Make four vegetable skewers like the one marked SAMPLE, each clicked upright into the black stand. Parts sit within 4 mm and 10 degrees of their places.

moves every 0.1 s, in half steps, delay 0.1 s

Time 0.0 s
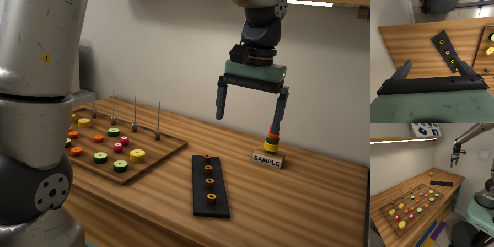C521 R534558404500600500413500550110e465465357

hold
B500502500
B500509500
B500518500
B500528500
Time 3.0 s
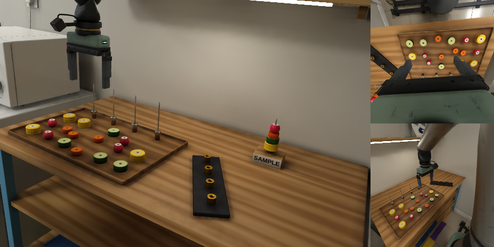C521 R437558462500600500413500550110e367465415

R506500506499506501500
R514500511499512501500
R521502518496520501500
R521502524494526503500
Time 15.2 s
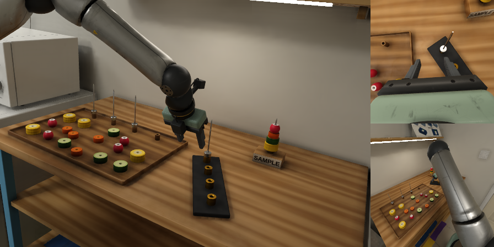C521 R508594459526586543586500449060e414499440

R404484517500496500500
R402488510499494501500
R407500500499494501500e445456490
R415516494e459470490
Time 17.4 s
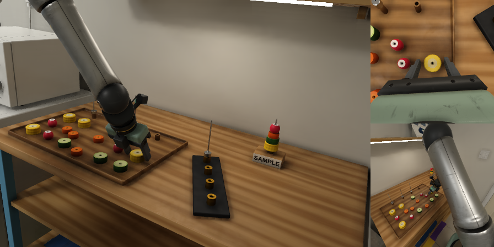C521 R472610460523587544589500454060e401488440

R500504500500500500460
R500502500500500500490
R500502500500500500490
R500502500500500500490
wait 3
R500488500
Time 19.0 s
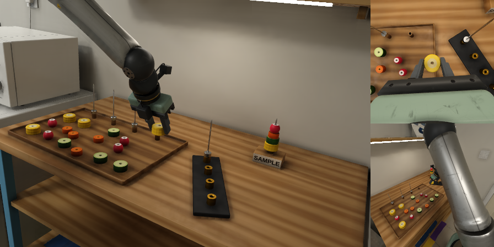C521 R487588461524587543587500452041e398485439

R593446503501506499500
R596452503
R596462503501504499500
R585478503
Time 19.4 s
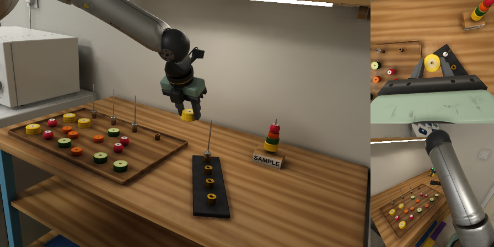C521 R510575462525587543586500449041e408493440

R566490504
R544496504
R524498501
hold
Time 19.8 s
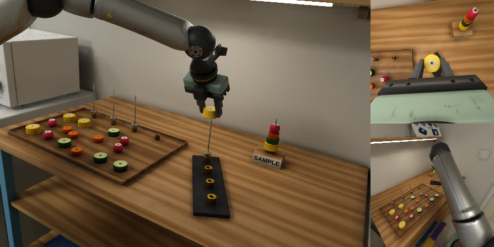C521 R523572463526587543585500448041e419503438

R503500500
hold
hold
R500506500
R500514500
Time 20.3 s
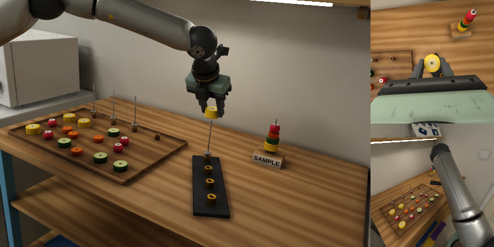C521 R524572463526586543585500448041e419504438

R500522500
R500528500
R500538500
R500550500
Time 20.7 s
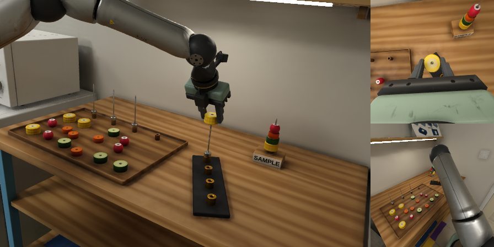C521 R524578463526586543585500448041e420505438

R500558500
R500560500e511526511
R500560500
R499560501
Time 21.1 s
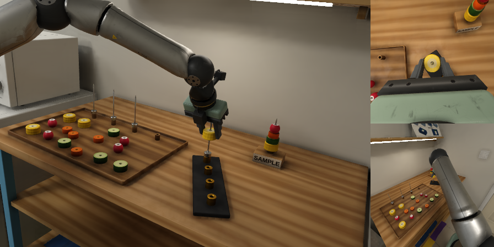C521 R524591463526586543585500448041e423510440

R500548500
R500534500
R500518500
R500508500
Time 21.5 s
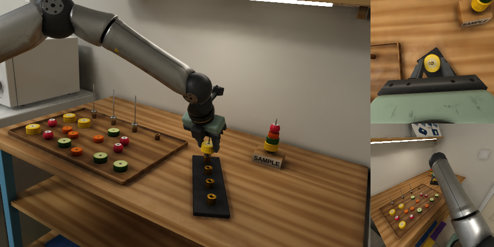C521 R524600463526586543585500448041e425514440

R500504500
hold
hold
R499502501499500501514
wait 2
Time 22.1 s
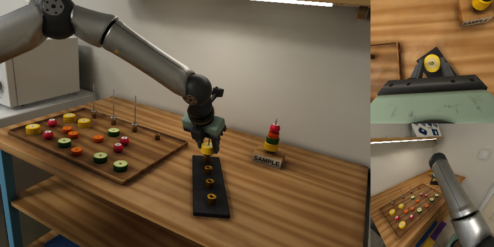C521 R524601463526587543585500448045e425515441

hold
R496496493
R487490479
R475482463
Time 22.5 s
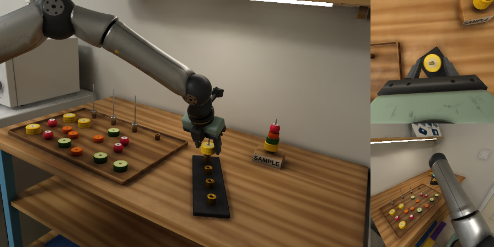C521 R523601462526587542585500448055e425514441

R459476453
R441474457
R419472470500500500500
R405474484
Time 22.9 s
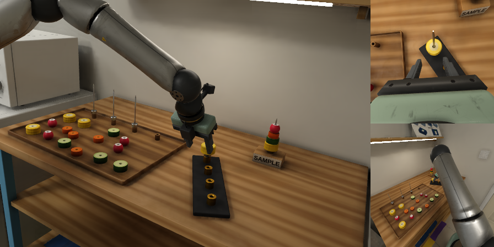C521 R514596453526587543585500448055e419503437

R401478491
R400482496e429438494
R398486494e429442491
R398490489
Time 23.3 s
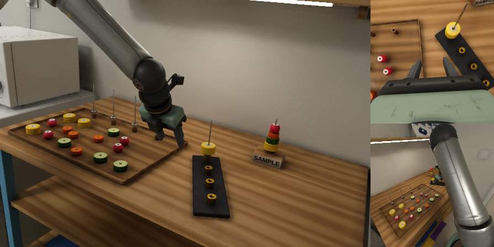C521 R493591451527586543585500448055e404488435

R400492481
R408504479499502501500
R419522479
R441536483
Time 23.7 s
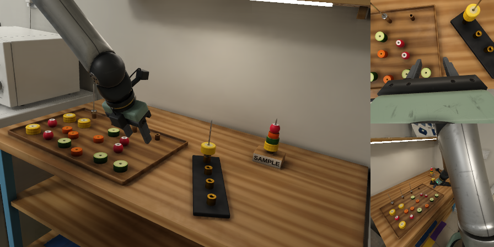C521 R471590447527587542585499447055e390477429

R466542489
R486536494
R496524499
R499514499
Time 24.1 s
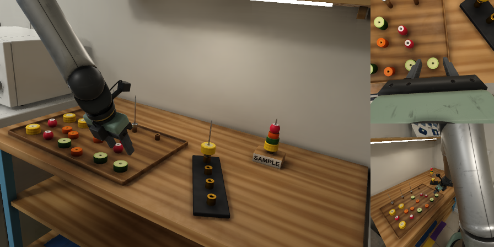C521 R462598445527587542585500447055e391476428

R500506500
hold
hold
R501520501
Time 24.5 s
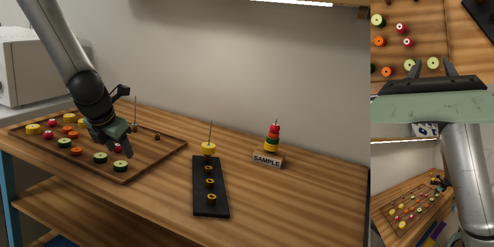C521 R462600445527587542585500447055e392477429

R501538501
R501544501
R500538500
R500526500
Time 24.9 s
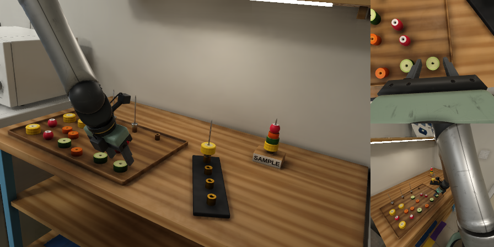C521 R463605445526587542585500447055e397481432

R500512500501500499460
R499506499501500499460
R500504500500500500462
hold
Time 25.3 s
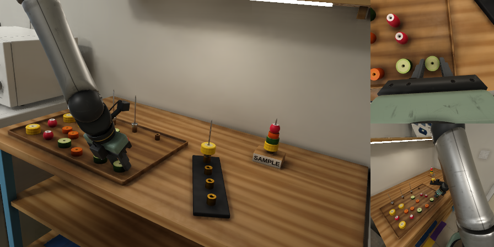C521 R462610445527586543585500447037e400483433

hold
R500488500
R503470500
R513448504
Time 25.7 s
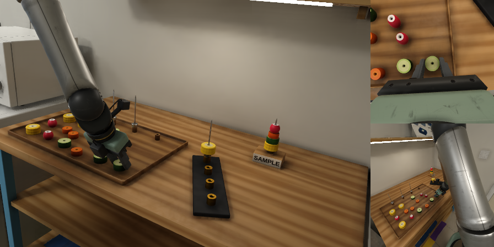C521 R463608445527587542585500447036e399482432

R527436510
R548430514e477486497
R566428518e489498508
R579434523
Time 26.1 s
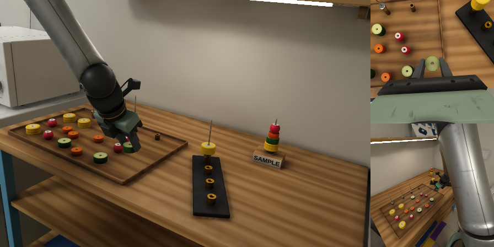C521 R471594447527587542585500447036e393478430

R583442524
R588448526
R592452527
R593458528501498499500
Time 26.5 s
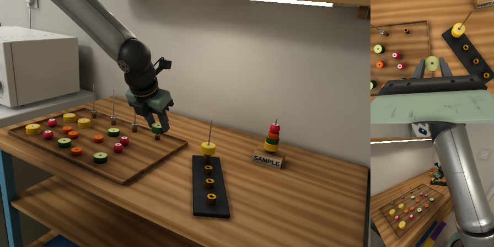C521 R489581453526587542585500447036e396481434

R595462527
R598470527
R596478528
R582488526
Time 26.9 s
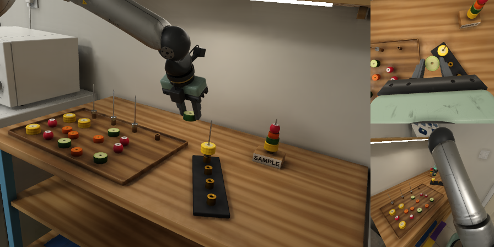C521 R508574458526587542585500448036e408492437

R565496520
R542500514
R524500507
R508498503500500500500
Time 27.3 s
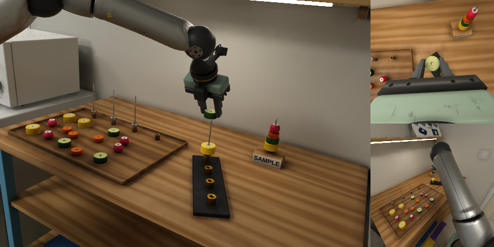C521 R523573463526587543585500448036e419503437

hold
hold
hold
R501506501
R501514501
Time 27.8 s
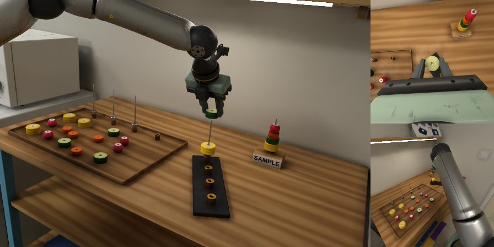C521 R524572463526587542585500448036e420504437

R501522501
R500526500
R500534500
R500538500
